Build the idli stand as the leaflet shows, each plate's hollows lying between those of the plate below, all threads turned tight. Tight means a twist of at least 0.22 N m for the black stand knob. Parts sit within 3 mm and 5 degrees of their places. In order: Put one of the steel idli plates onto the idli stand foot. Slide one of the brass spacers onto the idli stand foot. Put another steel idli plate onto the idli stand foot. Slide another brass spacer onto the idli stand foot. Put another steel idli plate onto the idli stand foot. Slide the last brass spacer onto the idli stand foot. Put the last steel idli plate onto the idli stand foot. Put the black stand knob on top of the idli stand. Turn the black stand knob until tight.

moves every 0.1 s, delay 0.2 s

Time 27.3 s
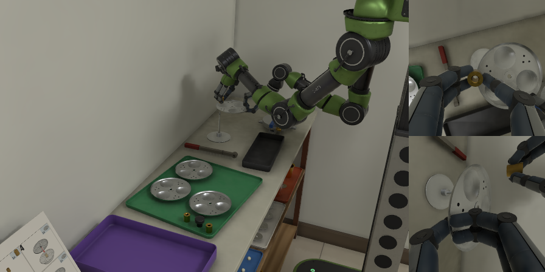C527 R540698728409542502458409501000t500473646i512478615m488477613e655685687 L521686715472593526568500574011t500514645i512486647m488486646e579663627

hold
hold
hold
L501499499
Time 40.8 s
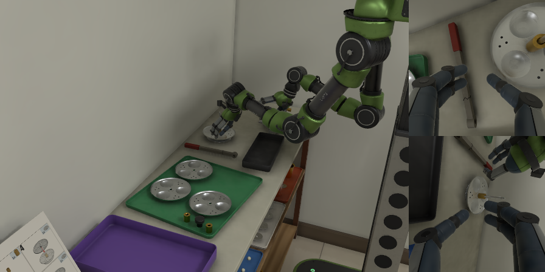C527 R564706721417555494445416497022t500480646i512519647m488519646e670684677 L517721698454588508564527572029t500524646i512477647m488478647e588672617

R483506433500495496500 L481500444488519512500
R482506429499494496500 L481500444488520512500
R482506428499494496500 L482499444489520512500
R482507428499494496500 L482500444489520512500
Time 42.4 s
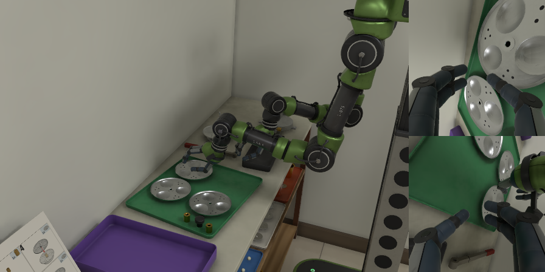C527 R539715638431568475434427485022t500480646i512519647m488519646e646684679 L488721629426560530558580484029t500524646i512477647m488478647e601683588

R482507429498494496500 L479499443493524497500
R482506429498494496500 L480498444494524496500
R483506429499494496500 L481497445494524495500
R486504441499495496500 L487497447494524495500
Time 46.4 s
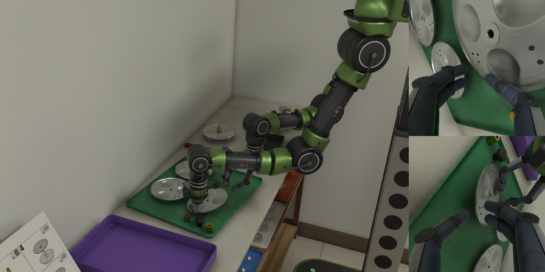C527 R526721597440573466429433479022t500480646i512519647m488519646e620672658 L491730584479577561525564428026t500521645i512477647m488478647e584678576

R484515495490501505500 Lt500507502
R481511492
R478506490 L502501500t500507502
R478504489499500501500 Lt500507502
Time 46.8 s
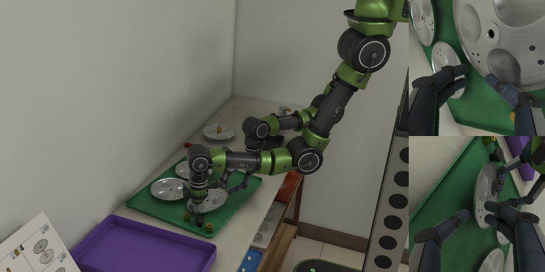C527 R524725596437568462432428485022t500480646i512519647m488519646e621673660 L491730584479577561525564428027t500521645i512477647m488478647e584678576

R484503492 Lt500508502
hold
hold
Lt500509502
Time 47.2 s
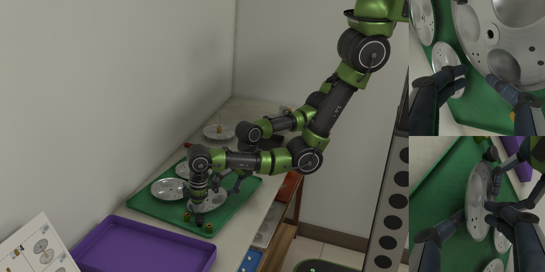C527 R516727593436566460433427486022t500480646i512519647m488519646e615668657 L490730584479577561525564428027t500522645i512477647m488478647e584678576

hold
hold
Ri500482495m500483495
Ri500480492m500481492 Lt500509502
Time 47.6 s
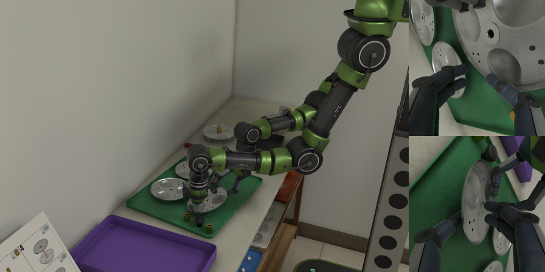C527 R516727593436566460433427486022t500480646i512519647m488519646e614668656 L490730584479577561525564428028t500522645i512477647m488478647e584678576

Ri500481491m500481491
Ri500482490m500482490 Lt500510502
Ri500484489m500484489
Ri500487490m500487490 Lt500510501
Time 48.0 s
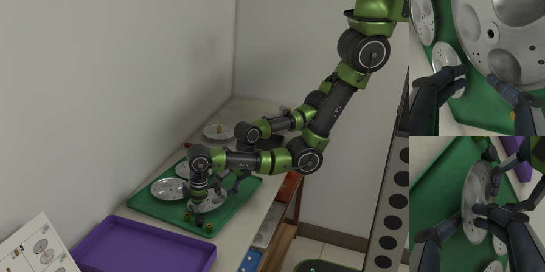C527 R516727592436566460433427486003t500480646i512500639m488500638e614668656 L490730584479577561525564428028t500523645i512477647m488478647e584678576

Ri500489489m500488488
Ri500488487m500486486
Ri500487486m500487486 Lt500511502
Ri500488486m500487486
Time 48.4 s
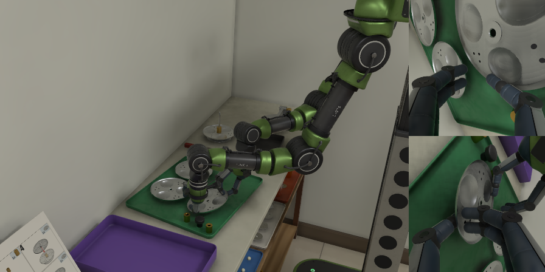C527 R515727593436565460434426487000t500476647i512487629m488487628e614668656 L491730584479577561525564428028t500523645i512477647m488478647e584678576

Ri500490487m500490487
Ri500493489m500493489
hold
hold
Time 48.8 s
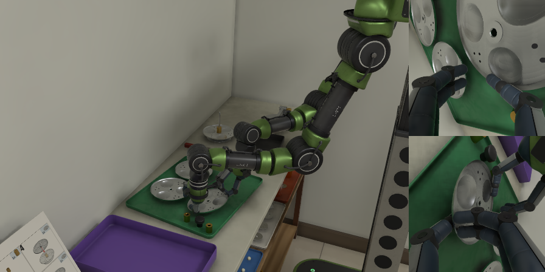C527 R515727592436565460434426487000t500472647i512480620m488480621e614668656 L491730584479577561525564428028t500523645i512477647m488478647e584678576

Lt500512503
L502499500
L502483498
L502467497501499500500
L498461495503494498500
R502497501500500501500 L494466497506488495500t500496499
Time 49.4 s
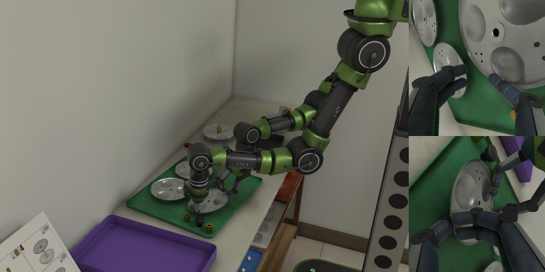C527 R515727592436566460433427486000t500473647i512479617m488480618e614667656 L491728584479577561526564428034t500529647i512477647m488478647e584678576

R502494501501501508500 L491479498509483493500t500491498
R502489501501501515500 L488490499510480492500t500491498
R503486501502500521500 L487497499511478491500
R504483503502500524500 L487501500511478491500
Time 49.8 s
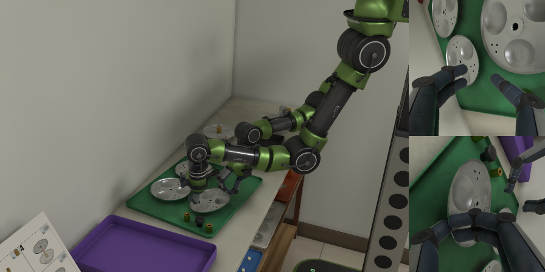C527 R516726593433564461436424486000t500472647i512478614m488478615e615668656 L489718583475574562538567436033t500528646i512477647m488478647e581677575

R507482517502500522500 L486501500511478491500t500499500
R510483534501500517500 L487502500510478491500t500499500
R513484551501500511500 L486501500510478491500
R514486562 L487502501510478491500
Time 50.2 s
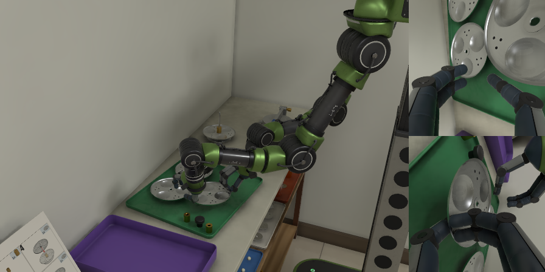C527 R516721595420548463455412483000t500472647i512478614m488478615e624674659 L484719583467570564558568455030t500524646i512477647m488478647e577675573

R515488568500500503500 L487502501511478491500
R516489570 L487502500511477491500
R517489570 L487502500511477491500
R517489571 L487501499511477491500
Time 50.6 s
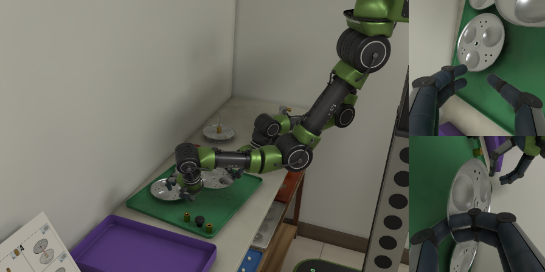C527 R521717614418543463461410482000t500472647i512478614m488478615e636681670 L479719583459567562573565479029t500524646i512477647m488478647e574673571

R516489570500499500500 L489501499510478491500
R516489571 L491501499510478491500
R516489571 L494502499510478491500
R517489571 L497502498511478491500
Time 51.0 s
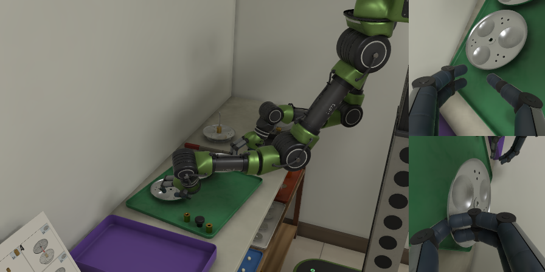C527 R527713636418543462461410482000t500472647i512478614m488478615e647684679 L474720583451565558582557505029t500524646i512477647m488478647e572672570

R517489570500500501500 L500501496511478491500
R516489570 L502501495511478491500
R516489570 L505501494511478492500
R516489571 L508501494511478492500
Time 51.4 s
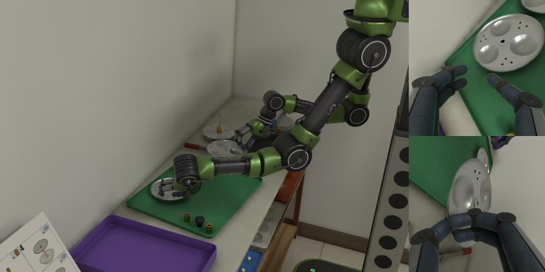C527 R532710658418543461461410482000t500472647i512477614m488478615e655685683 L473721582444564553583546532029t500524646i512477647m488478647e572672569

R516489571500500500500 L511501493511477491500
R516489571 L512501492511477491500
R516490571 L513501492511478491500
R516490571 L513501492510478491500
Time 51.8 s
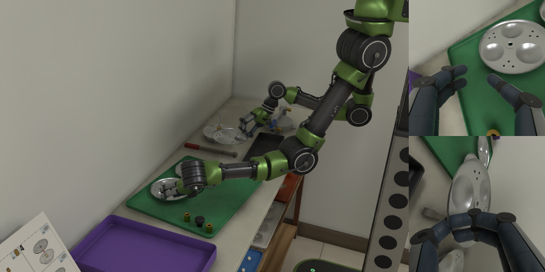C527 R538707680418542461462409482000t500472647i512477614m488478615e660685684 L474722579438565545576533556029t500524646i512477647m488478647e577674569

R516490571500500501500 L514501492510478491500
R516489571 L514501491510478491500
R516489571500499500500 L514501491509478490500
R516489571 L514501491508478489500
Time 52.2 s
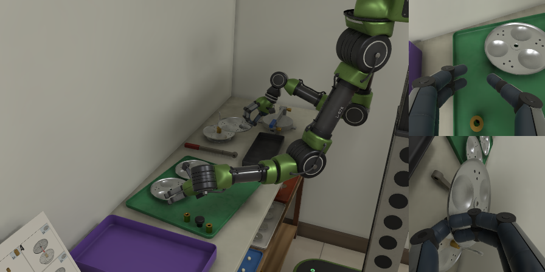C527 R544704703418542461462409482000t500472647i512477614m488478615e659685685 L478722576435567537562518576029t500524646i512477647m488478647e584678570

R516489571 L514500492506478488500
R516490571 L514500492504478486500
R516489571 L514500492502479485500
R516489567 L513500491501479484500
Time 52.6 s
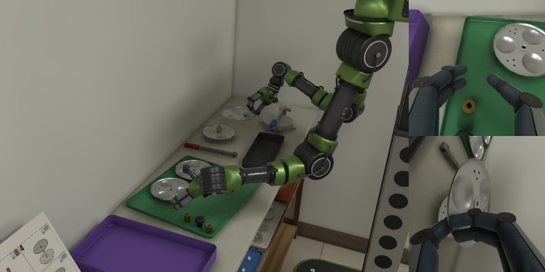C527 R549701725419542460462409482000t500472647i512477614m488478615e653684690 L482723573437573527543505590029t500524646i512477647m488478647e590680571

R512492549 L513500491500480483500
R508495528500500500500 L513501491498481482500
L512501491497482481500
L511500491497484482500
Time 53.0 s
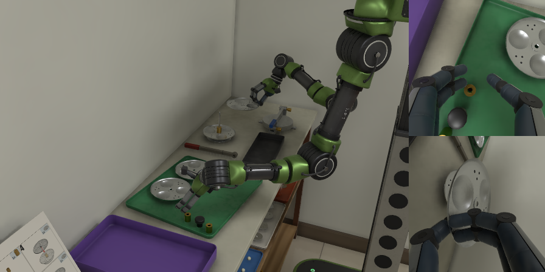C527 R554698744419542460462409482000t500472647i512477614m488478615e647683699 L486724570446583513522498598029t500524646i512477647m488478647e594681573

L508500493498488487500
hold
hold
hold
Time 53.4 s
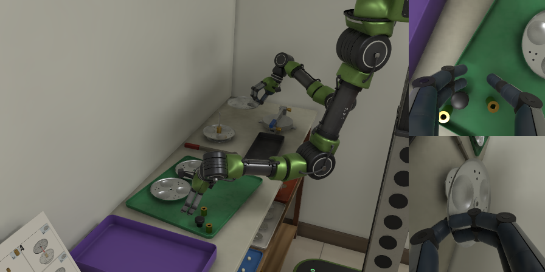C527 R555698746419542460462409482000t500472647i512477614m488478615e646682701 L489724567461592503506499600029t500524646i512477647m488478647e593681573

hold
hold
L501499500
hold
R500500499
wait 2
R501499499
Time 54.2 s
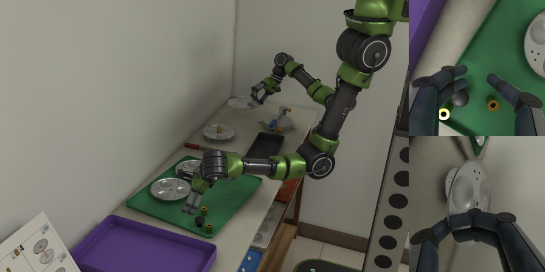C527 R554698745419542460462409482000t500472647i512477614m488478615e646682701 L490724567462592502504500600029t500524646i512477647m488478647e592681573

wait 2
R498500497 L511499519500495499500
R496501494 L522499535500491499500
R496501494 L539500536500487500500
L548499523500486500500
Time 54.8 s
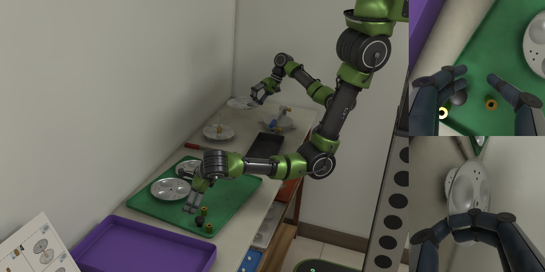C527 R553698745419542460462409482000t500472647i512477614m488478615e646682701 L492724571463593500500500600029t500524646i512477647m488478647e596682575

L541499510500489501500
hold
L510499500500497500500
hold
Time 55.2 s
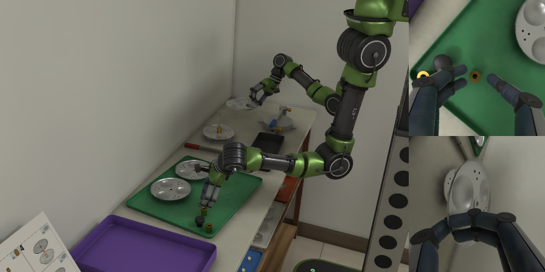C527 R553698744419542460462409482000t500472647i512477614m488478615e646682700 L504724576462593496488500599029t500524646i512477647m488478647e609684579

hold
hold
hold
hold
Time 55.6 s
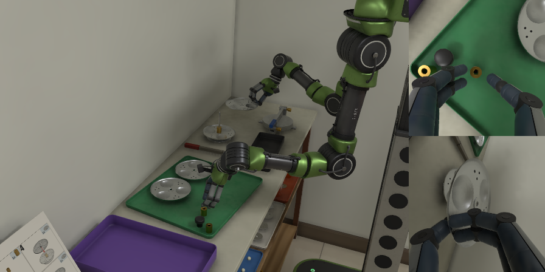C527 R553698744419542460462409482000t500472647i512477614m488478615e646682700 L505724576463593495487500599029t500524646i512477647m488478647e612685580

R502499500 L502500499
R502499500
hold
hold
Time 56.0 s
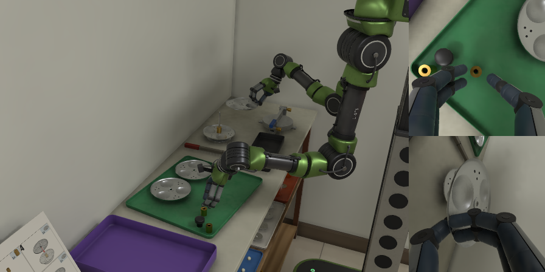C527 R553698744419542460462409482000t500472647i512477614m488478615e646682700 L505724576463593495487500599029t500524646i512477647m488478647e612685580

hold
L498510499
L496520499
L495526499
L497526499
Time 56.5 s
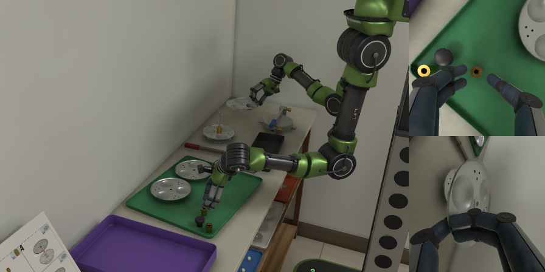C527 R553698744419542460462409482000t500472647i512477614m488478615e646682700 L505726576463593495487500599029t500524646i512477647m488478647e612685580

L499518499
hold
hold
L501500500
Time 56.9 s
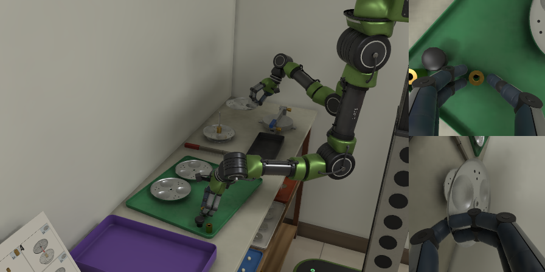C527 R553698744419542460462409482000t500472647i512477614m488478615e646682700 L504733576463593495487500599029t500524646i512477647m488478647e611685580

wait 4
L500500500
hold
hold
hold
Lt500495500i500506500m500505500
hold
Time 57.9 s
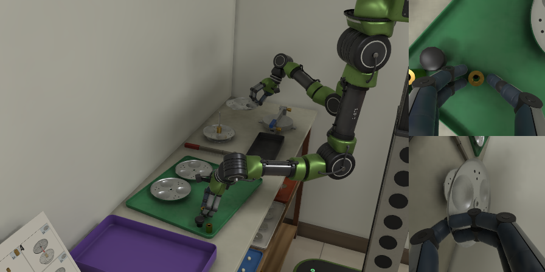C527 R553698744419542460462409482000t500472647i512477614m488478615e646682700 L504734576463593495487500599029t500524646i512477647m488478647e611685580

Lt500495500i500506500m500505500
Lt500495500i500506500m500505500
Lt500495500i500506500m500505500
Lt500495500i500506499m500505500
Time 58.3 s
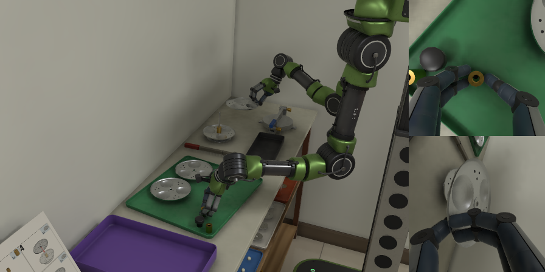C527 R553698744419542460462409482000t500472647i512477614m488478615e646682700 L504734576463593495487500599019t500519646i512483647m488482647e611685580

Lt500498499i500502499m500501500
Lt500495498i500505498m500503499
Lt500491496i500508497m500506498
Lt500488495i500510496m500508497
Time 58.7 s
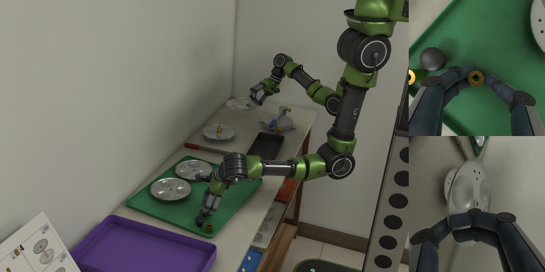C527 R553698744419542460462409482000t500472647i512477614m488478615e646682700 L504734576463593495487500599015t500517646i512486647m488484647e611685580

Lt500489496m500508497
Li500510496m500508497
Lt500492497i500509497m500506498
Lt500494498i500507497m500505498
